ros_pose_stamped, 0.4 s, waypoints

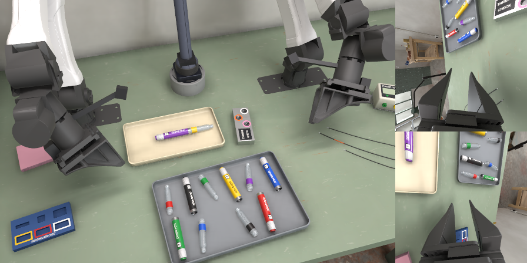R 285 -212 104, 36 37 -85, 83 29 48, 35. L 286 233 104, 66 -44 -62, -56 27 -78, 40. Camera 731 -139 714, -61 14 -78, 24 97 -1
right_pose: {position: {x: 0.2853, y: -0.2117, z: 0.1043}, orientation: {x: 0.535, y: 0.801, z: 0.265, w: 0.048}}
right_gripper: {position: 0.0350}
left_pose: {position: {x: 0.2857, y: 0.2331, z: 0.1036}, orientation: {x: -0.460, y: 0.773, z: -0.395, w: 0.189}}
left_gripper: {position: 0.0400}

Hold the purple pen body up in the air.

right_pose: {position: {x: 0.2616, y: -0.1787, z: 0.0989}, orientation: {x: 0.306, y: 0.921, z: 0.231, w: 0.067}}
left_pose: {position: {x: 0.2761, y: 0.2111, z: 0.1005}, orientation: {x: -0.228, y: 0.855, z: -0.386, w: 0.262}}
